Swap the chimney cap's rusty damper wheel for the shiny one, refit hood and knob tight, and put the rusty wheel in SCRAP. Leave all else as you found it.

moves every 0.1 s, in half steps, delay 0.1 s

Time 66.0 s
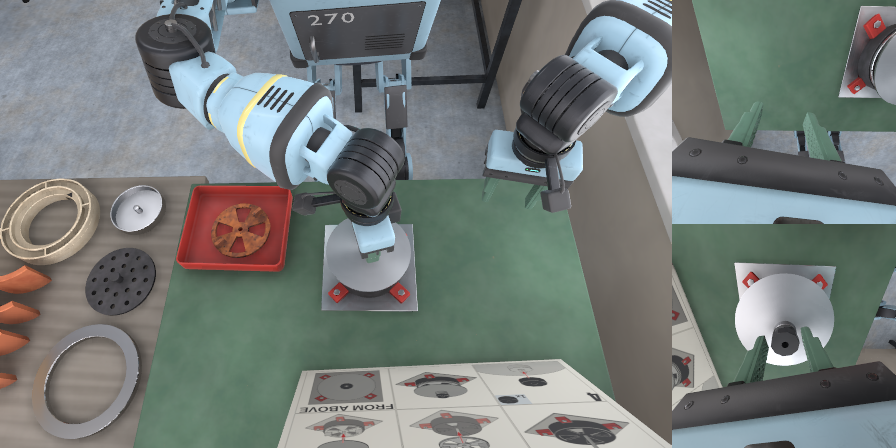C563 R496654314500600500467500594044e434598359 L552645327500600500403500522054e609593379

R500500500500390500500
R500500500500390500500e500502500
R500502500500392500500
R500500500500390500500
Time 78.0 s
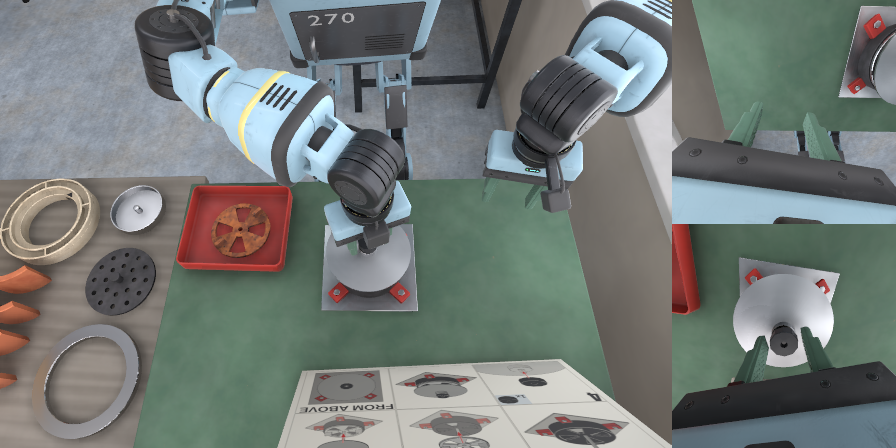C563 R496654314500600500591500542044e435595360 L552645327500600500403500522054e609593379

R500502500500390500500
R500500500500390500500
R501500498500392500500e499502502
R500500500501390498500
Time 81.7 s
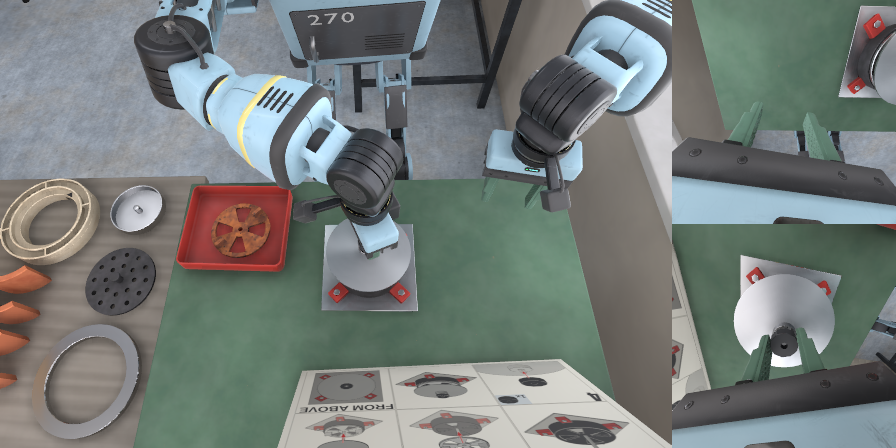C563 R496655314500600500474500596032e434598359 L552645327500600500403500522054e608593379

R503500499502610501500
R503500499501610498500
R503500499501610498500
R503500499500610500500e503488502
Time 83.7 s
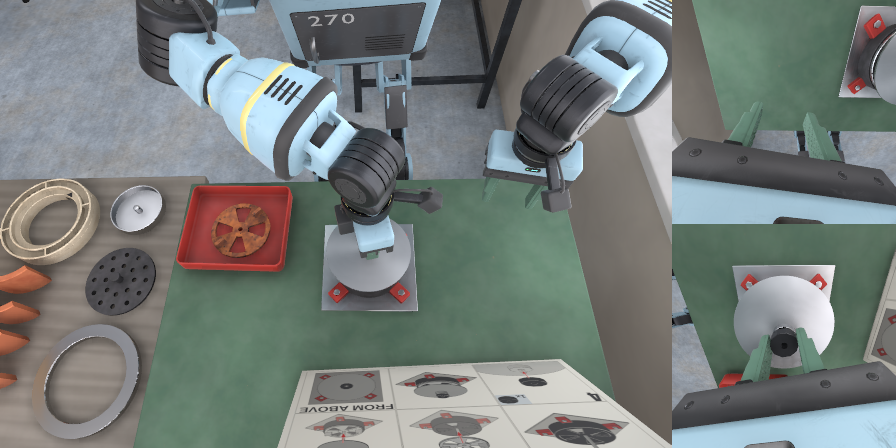C563 R496655314501600499519499402036e436589361 L552645327500600500403500522054e609593379

R502500501502416501500
R502502501501398498500
R498500499500396500500
R500500500500396500500
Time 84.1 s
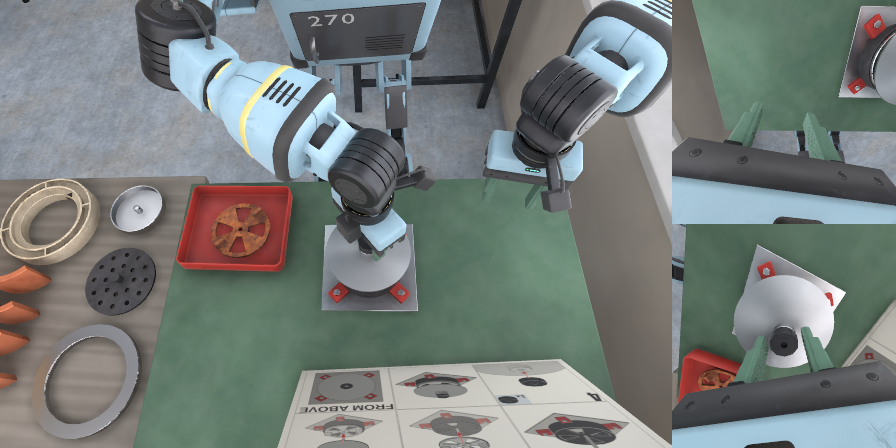C563 R496655314501600500566500425044e435591360 L552645327500600500403500522054e609593379

R503500499498396499500
R500500500498396499500e499504497
R500500500500396500500
R500500500500396500500
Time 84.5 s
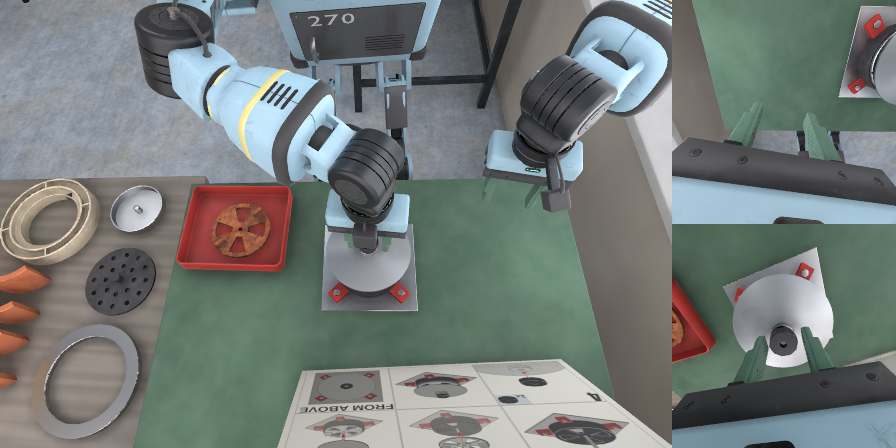C563 R496655314500600500600500495044e435593360 L552645327500600500403500522054e609593379

R500502500500394500500
R500500500501396498500
R500500500501396498500
R500500500498396499500
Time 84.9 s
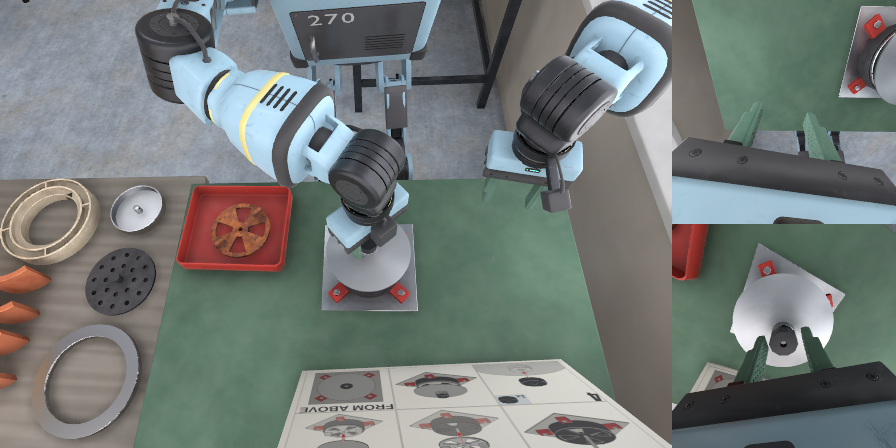C563 R496655314500600501573500569044e435596360 L552645327500600500403500522054e609593379

R500500500498396499500
R500500500500396500500
R498502499500396500500
R501500498500396500500e502500501
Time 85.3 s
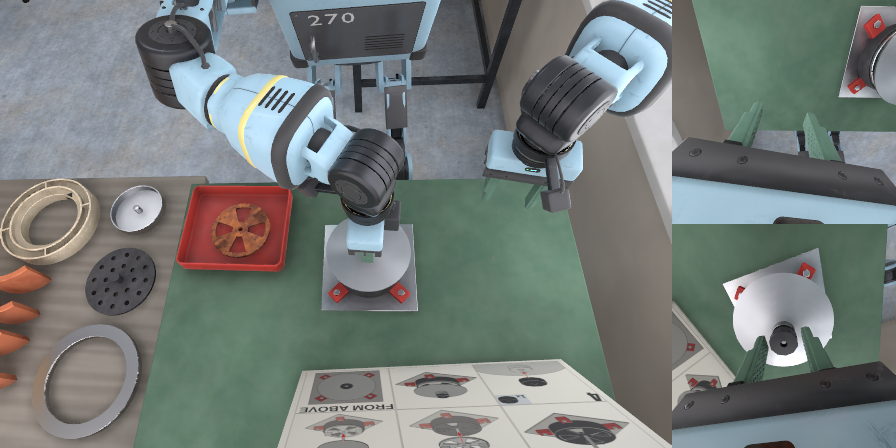C563 R496655314500600500502500600044e434598359 L552645327500600500403500522054e609593379

R500500500500396500500
R500500500498394499500
R500500500501394498500
R498500499500396500500
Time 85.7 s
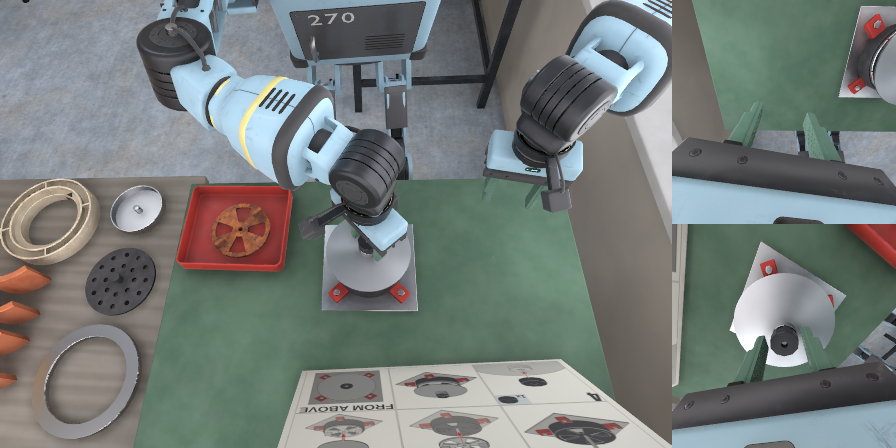C563 R496655314500600500429500571044e434599359 L552645327500600500403500522054e609593379

R500502500500398500500
R500500500500396500500
R500500500500402500500
R500500500500440500500
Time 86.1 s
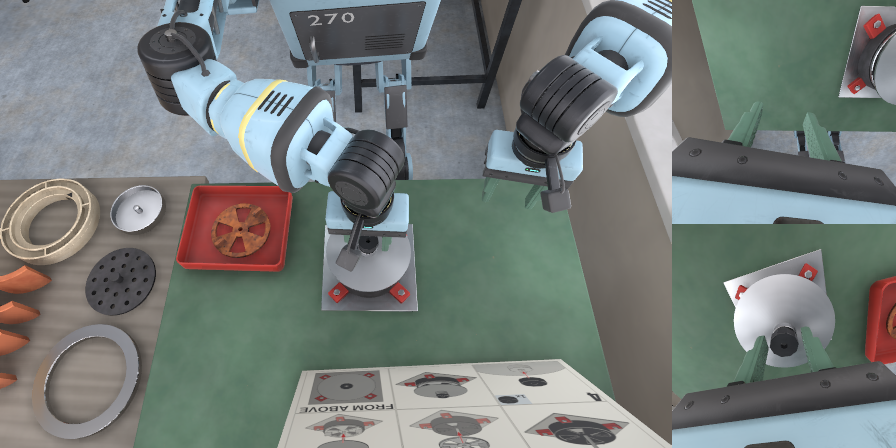C563 R496655314500600500400500499044e434600359 L552645327500600500403500522054e609593379

R500500500500480500500
hold
hold
R500500500500500500460
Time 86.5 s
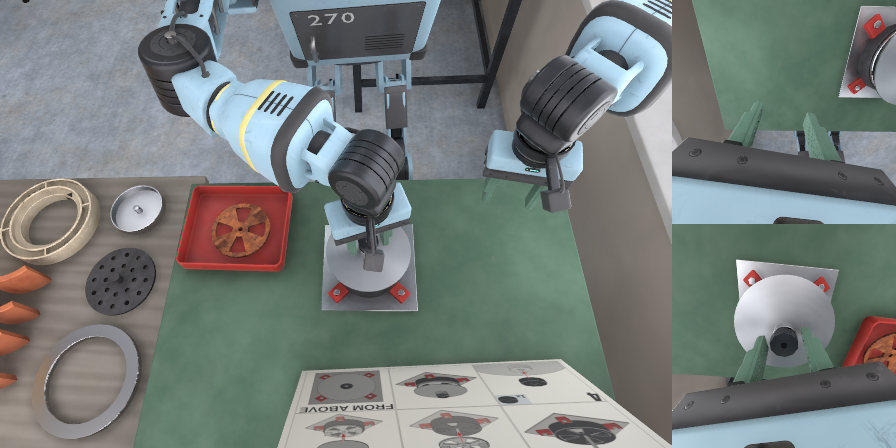C563 R496655314500600500404500472044e434601359 L552645327500600500403500522054e609593379

R500500500500500500460
R500500500500500500460
hold
R500500500500526500500
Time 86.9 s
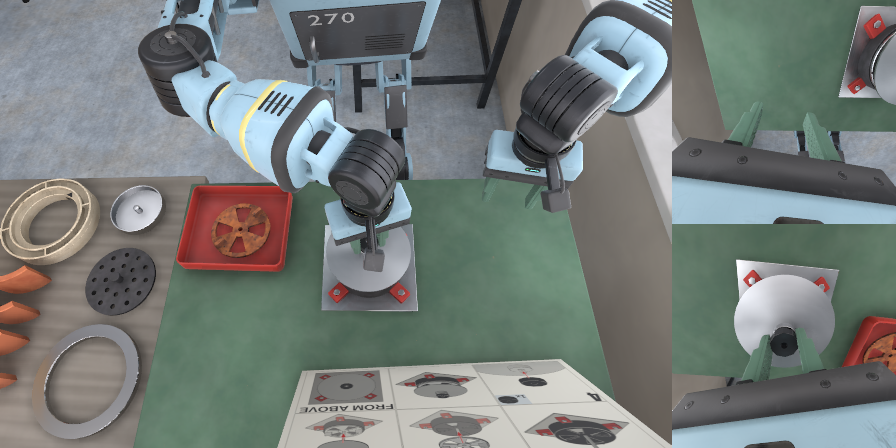C563 R496655314500600500404500472031e434601359 L552645327500600500403500522054e609593379

R500500500500570500500
R500500500500600500500e499490502
R500500500500608500500
R500500500500608500500
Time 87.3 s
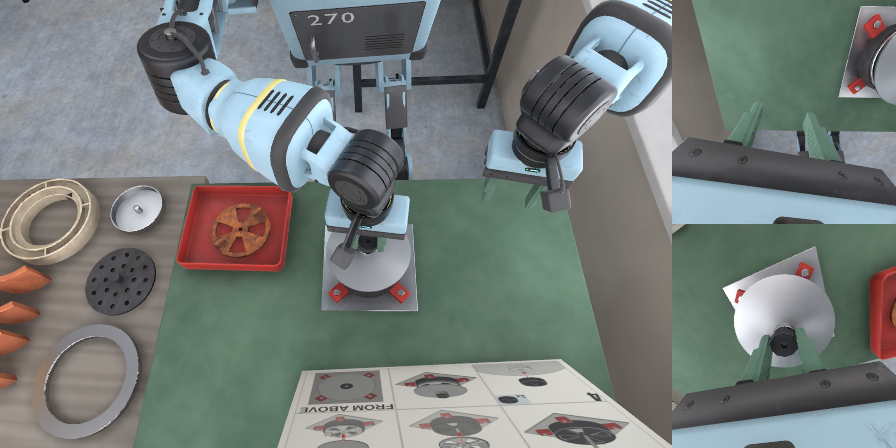C563 R496655314500600500404500527031e434600359 L552645327500600500403500522054e609593379

R500500500500608500500
R502500501502610501500
R502500501502610501500
R502500501502610501500e503488502
